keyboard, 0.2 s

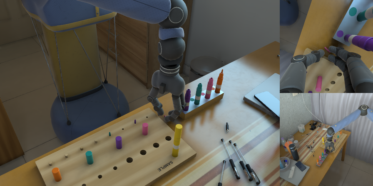R 93 654 683, 0 100 0, 86 0 -51, 12, tips 0 -18 177, 15 16 178, -15 16 178. Base. Camera 686, 0 64 77, 100 0 0

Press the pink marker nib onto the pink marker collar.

> f5
